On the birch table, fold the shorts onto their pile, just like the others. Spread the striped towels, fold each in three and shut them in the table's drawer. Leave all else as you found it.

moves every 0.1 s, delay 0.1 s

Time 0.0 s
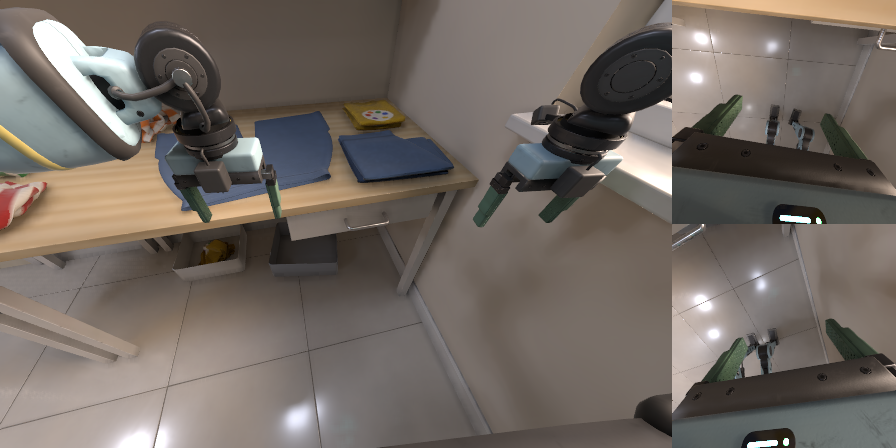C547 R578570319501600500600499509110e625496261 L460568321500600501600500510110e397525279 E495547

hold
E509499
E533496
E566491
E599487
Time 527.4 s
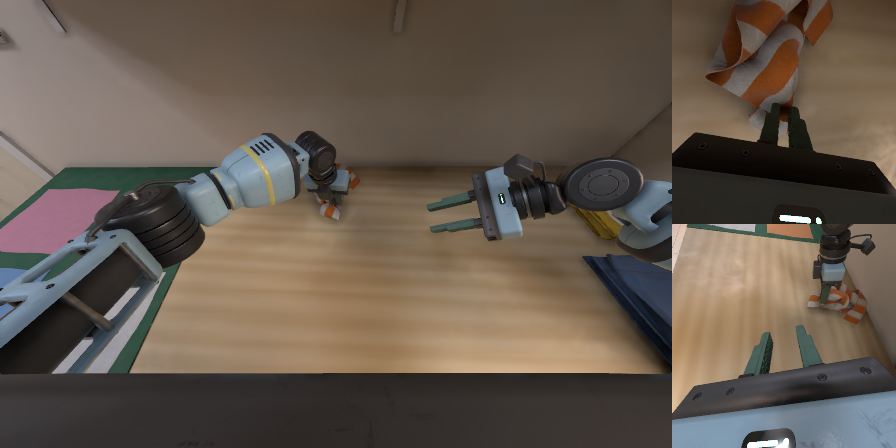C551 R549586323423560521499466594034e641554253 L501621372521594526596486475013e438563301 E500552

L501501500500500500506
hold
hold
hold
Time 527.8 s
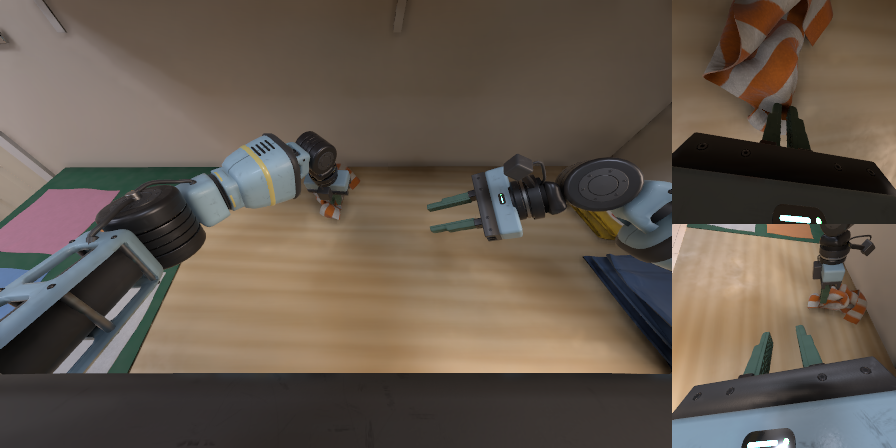C551 R549586323423560521499466594034e641554253 L501621372521594526596486475009e438563301 E500552

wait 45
L500500500500500500497
L500501500
hold
L500501500500500500505
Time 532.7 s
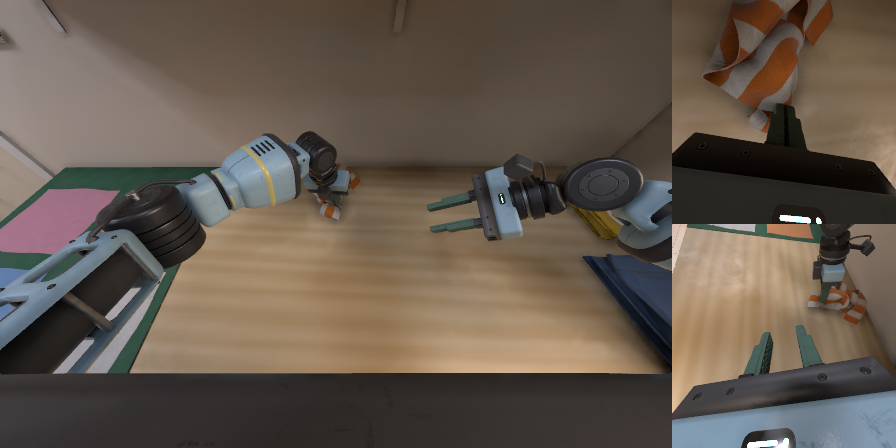C551 R549586323423560521499466594034e641554253 L501622372521594526596486475003e438563301 E500552

L500500500500500500495
L501500500
hold
hold
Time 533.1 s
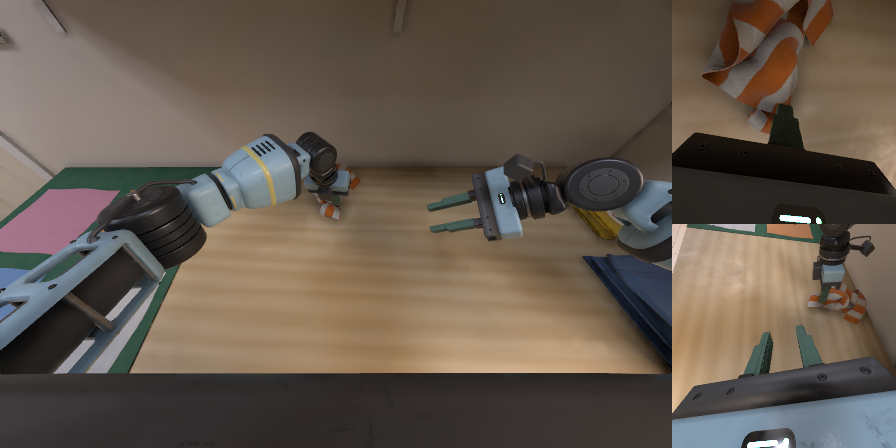C551 R549586323423560521499466594034e641554253 L501622372521594526596486475000e438563301 E500552

hold
hold
L500501500
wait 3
L499497500
L499494499
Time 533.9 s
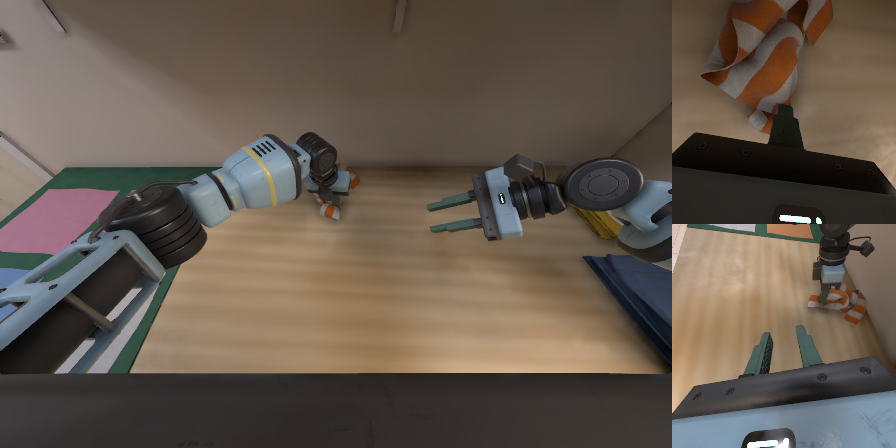C551 R549586323423560521499466594034e641554253 L501622372521594526596486475000e438563300 E500552

L498492498
L497491497500499500511
L497491497
L498491497500500500519
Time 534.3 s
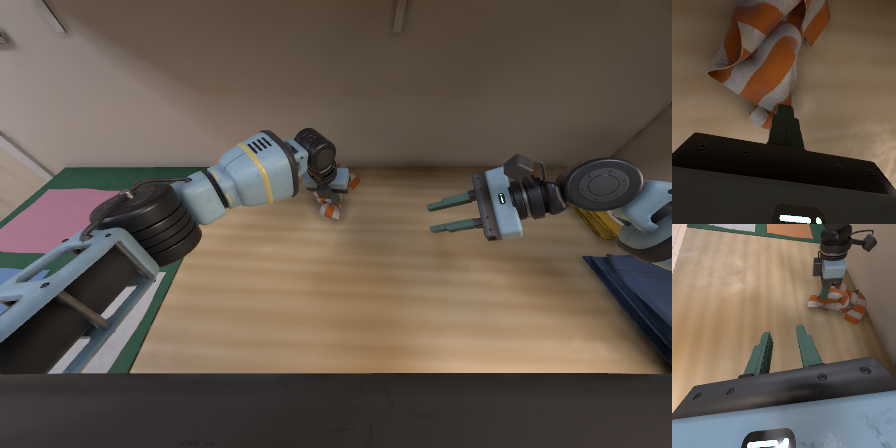C551 R549586323423560521499466594034e641554253 L500619371521594527596486475006e436562301 E500552

L499491496
L499490495500500500515
L498491494
L498491494500500500509e493494502
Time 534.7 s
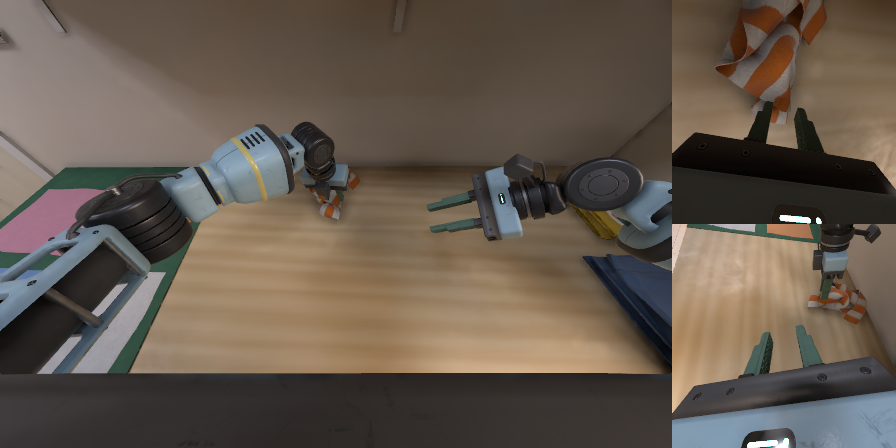C551 R549586323423560521499466594034e641554253 L500615369521594527596486476039e433561301 E500552

L499493495e493493501
L499495496
hold
hold
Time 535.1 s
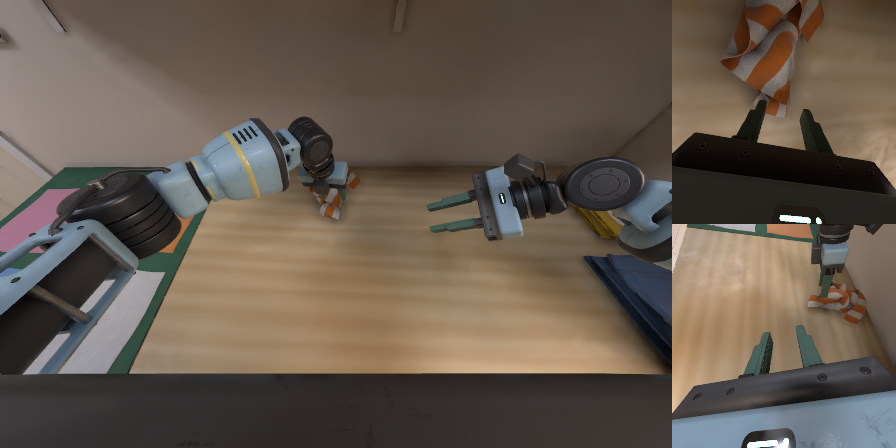C551 R549586323423560521499466594034e641554253 L499611367520594527596486476048e430558301 E500552

hold
L500500500
L498500500 B500498500
L496500499 B500496500
L495500499 B501494500
